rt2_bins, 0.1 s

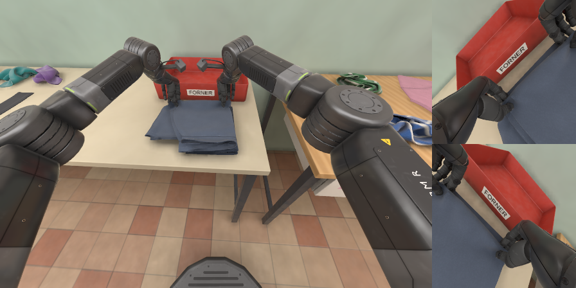R 742 -29 57, -10 -2 -99, 97 21 -11, 4, tips 17 32 125, 21 51 126, 4 51 127, -13 47 122, -27 49 109. L 740 173 56, -10 2 -99, -97 20 10, 0, tips 24 -38 124, 24 -56 127, 7 -46 125, -12 -47 122, -28 -50 109. Base. Head 0 34. Camera 206 1 399, 66 0 -75, 0 -100 0

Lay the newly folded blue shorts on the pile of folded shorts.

0 129 129 128 128 128 128 232 126 110 132 128 141 129 128 141 129 126 143 130 128 139 128 128 128 128 128 128 128 232 127 146 131 129 116 129 128 114 130 128 119 129 129 119 128 128 128 128 128 128
